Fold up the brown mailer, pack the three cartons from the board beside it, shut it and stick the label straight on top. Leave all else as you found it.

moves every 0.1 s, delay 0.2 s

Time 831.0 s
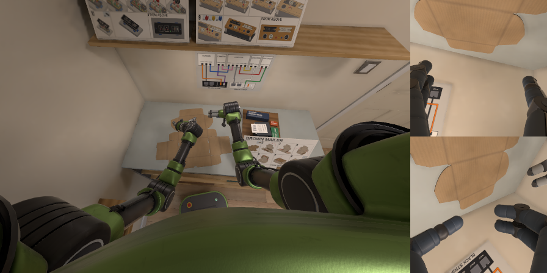C562 R512693392438570537422442478040t500471629i512528631m488528631e545650282 L463692380496567574401506489126t500575645i512426647m488426647e451650260

R500526499e500527502 L500526499e500527501
R500526499e500527502 L500526499e500527502
R500524499e500527502 L500524500e500527501
R499517499e500524502 L499518499e500525501
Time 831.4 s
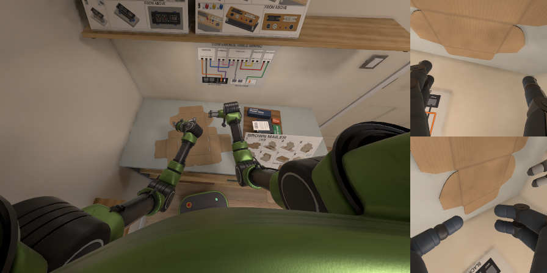C562 R512693392438570537422442478040t500471629i512528631m488528631e545650282 L463692380496567574401506489126t500575645i512426647m488426647e451650261

R499509499
hold
hold
hold
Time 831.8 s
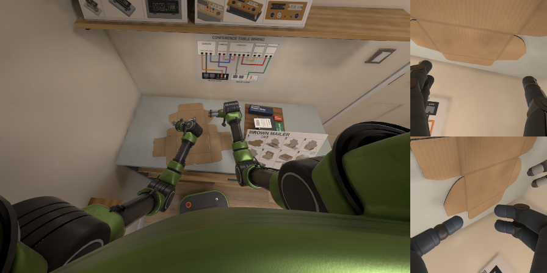C562 R512691392438570537422442478040t500471629i512528631m488528631e545649282 L463690380496567574401506489126t500575645i512426647m488426647e451649260

R494512511 L500516515
R489524524 L500532532
R484533534 L499544546
R483536538 L499548548
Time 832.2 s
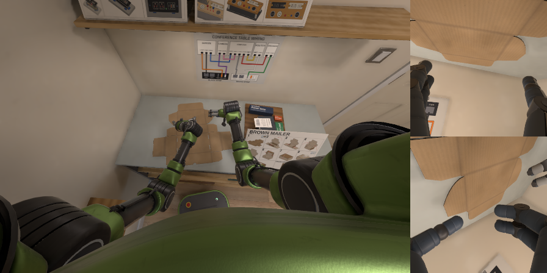C562 R511693394438570537422442478040t500471629i512528631m488528631e544648286 L463693383496567574401506489126t500575645i512426647m488426647e452647266

R482536538 L499544538
R483534535 L499537525
R487531524 L499524511
R492526513501500500500
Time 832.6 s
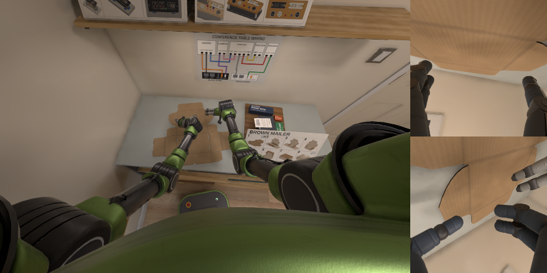C562 R506704405438570536422442478040t500471629i512528631m488528631e542643296 L463707396495567574401506489126t500575645i512426647m488426647e456640279

R497517505
R499508501
hold
hold
